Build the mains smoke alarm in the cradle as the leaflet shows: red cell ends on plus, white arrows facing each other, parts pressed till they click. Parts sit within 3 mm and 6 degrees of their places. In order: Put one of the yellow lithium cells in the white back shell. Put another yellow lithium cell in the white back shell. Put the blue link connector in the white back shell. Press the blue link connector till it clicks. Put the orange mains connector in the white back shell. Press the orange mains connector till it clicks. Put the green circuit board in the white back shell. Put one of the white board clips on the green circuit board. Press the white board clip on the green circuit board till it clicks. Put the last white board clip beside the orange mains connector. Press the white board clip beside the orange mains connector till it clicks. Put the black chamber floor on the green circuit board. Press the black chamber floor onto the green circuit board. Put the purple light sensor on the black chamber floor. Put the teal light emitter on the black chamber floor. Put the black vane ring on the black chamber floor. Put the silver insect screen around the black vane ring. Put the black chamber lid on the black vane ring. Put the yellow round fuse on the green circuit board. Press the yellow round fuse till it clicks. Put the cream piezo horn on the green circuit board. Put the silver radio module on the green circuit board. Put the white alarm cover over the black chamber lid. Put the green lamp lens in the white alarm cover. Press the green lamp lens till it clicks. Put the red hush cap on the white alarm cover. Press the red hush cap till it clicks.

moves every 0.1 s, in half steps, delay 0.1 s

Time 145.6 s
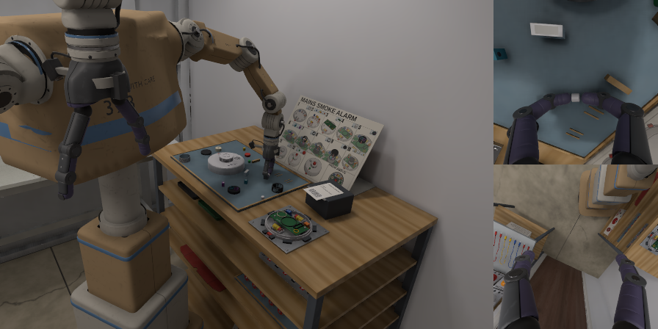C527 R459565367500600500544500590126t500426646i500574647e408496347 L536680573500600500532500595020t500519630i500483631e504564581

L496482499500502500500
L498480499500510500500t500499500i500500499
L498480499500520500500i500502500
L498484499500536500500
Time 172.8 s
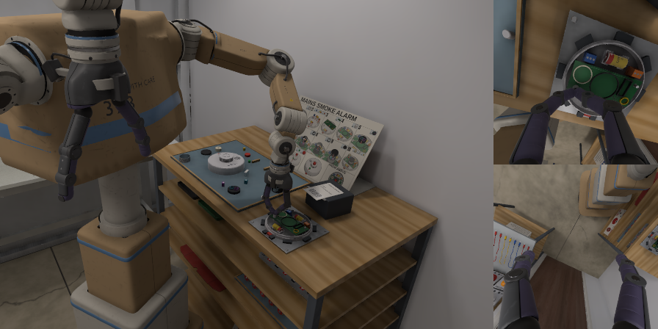C527 R459566367500600500545500590126t500426646i500574647e409496347 L536670498500600500584500445000t500505645i500493646e531566540

Lt500472481i500542468
Li500542467
Lt500475484i500538473
Lt500490493i500520488
Lt500507500i500498498
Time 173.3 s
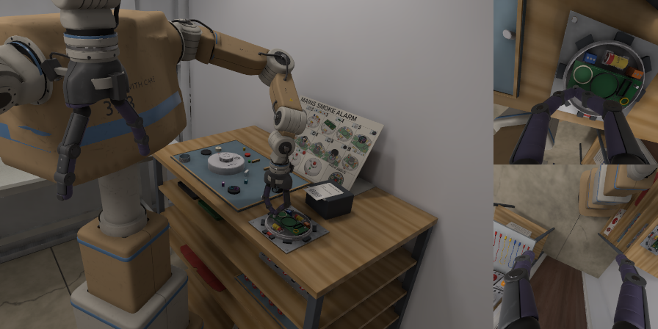C527 R459565367500600500544500590126t500426646i500574647e408495347 L536670499500600500584500445000t500506645i500493646e530566540

L497498501t500512501i500490500
L498498499t500512502
Lt500507502i500492502
Lt500501501
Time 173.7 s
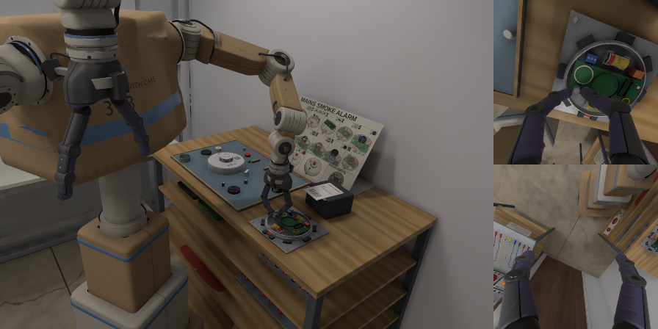C527 R459565367500600500544500590126t500426646i500574647e408495347 L536670499500600500584500445016t500517646i500485646e530566540

Lt500499500
L498484506500494500500
L496464511500484500500
L492462527498468499500
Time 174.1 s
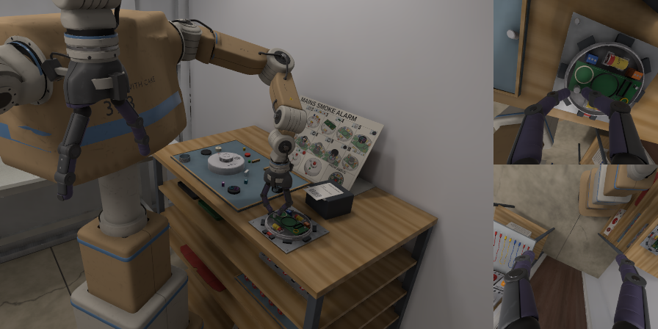C527 R459565367500600500544500590126t500426646i500574647e408495347 L535667500500600501586500450017t500517646i500484647e530564542

L487472546498450499500
L483484562500440500500
L483492566500438500500
L482498564500438500500
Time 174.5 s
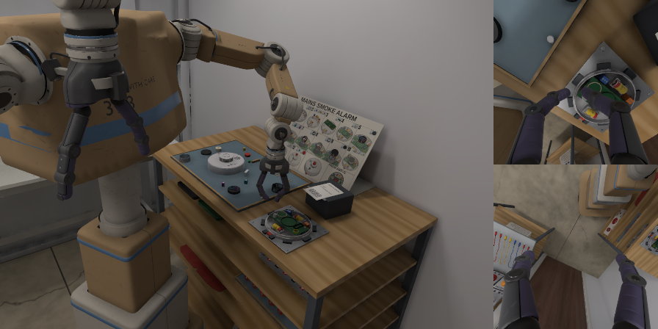C527 R459565367500600500544500590126t500426646i500574647e408496347 L533663512501600500599499489017t500517646i500484647e526562555

L482502564500438500500
L482504566499436502500e473488550
L482508566499438502500e472488547
L486518554500444500500
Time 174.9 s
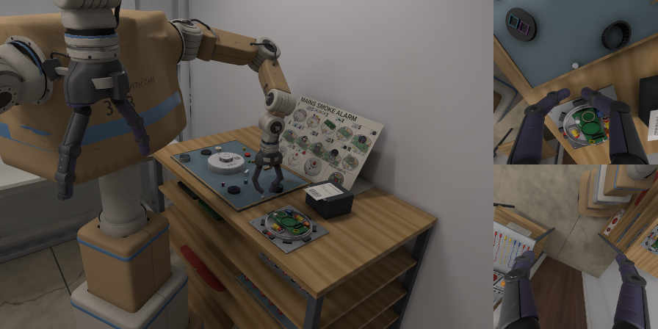C527 R459565367500600500544500590126t500426646i500574647e408495347 L529664526500600500593500536017t500517646i500484647e520560567

L488528536500456500500
L493524519500472500500
L497510507
hold
